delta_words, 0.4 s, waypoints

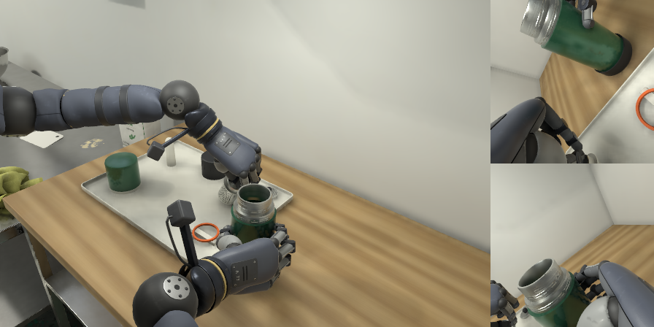R 20 429 479, 0 39 92, 100 -4 2, 65, tips 21 9 125, 23 88 125, 5 88 125, -13 84 121, -28 84 109. L 9 460 653, 27 91 32, -77 0 63, 0, tips 15 -34 123, 18 -45 123, 6 -44 67, -10 -42 59, -22 -40 54. Base. Camera 533, 1 52 85, 100 -2 0

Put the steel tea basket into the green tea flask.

R right 1 down 7 tipnear 1 tipleft 1 close 15t498553483i498470496m500482497r500493499l500500500 L left 20 up 37 away 23 tipaway 0 open 43t500529501i497456502m500501507r500501505l501502504 B500500500
